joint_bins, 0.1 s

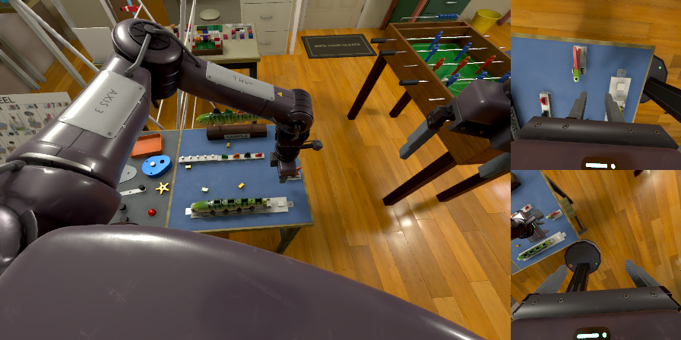R joints -17 139 44 121 -75 47 154, 388 -220 1228, 0 0 -100, 0 -100 0, 110. L joints 93 14 -117 88 -64 4 -84, 469 37 904, -1 0 -100, -93 -36 1, 33. Torso joints 805. Base. Head 18 59. Camera 121 19 1500, 49 16 -86, 30 -95 0

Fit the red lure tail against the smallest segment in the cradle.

128 128 128 128 128 128 128 255 126 119 127 110 128 134 121 56 128 128 128 128 128 128
